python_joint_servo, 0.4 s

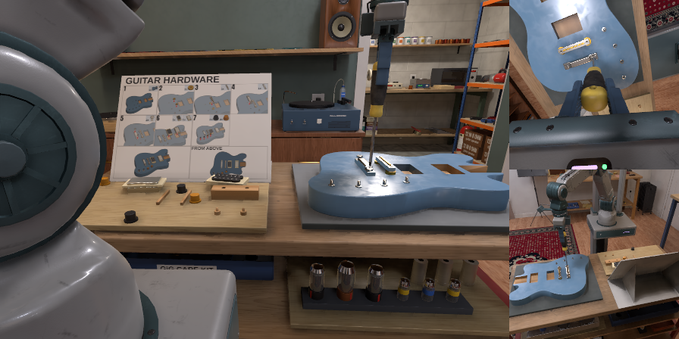R joints 34 36 -9 70 6 75 61, 524 -354 1115, 0 -1 -100, -97 24 0, 31. Torso joints 546. Camera -96 -152 1134, 95 7 -31, 7 -100 -2
arm.servo_j([0.590, 0.621, -0.160, 1.220, 0.108, 1.315, 1.062])
arm.gripper.move(0.031)
torso.move(0.546)

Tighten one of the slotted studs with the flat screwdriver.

arm.servo_j([0.498, 0.625, -0.315, 1.239, 0.204, 1.325, 1.888])
arm.gripper.move(0.022)
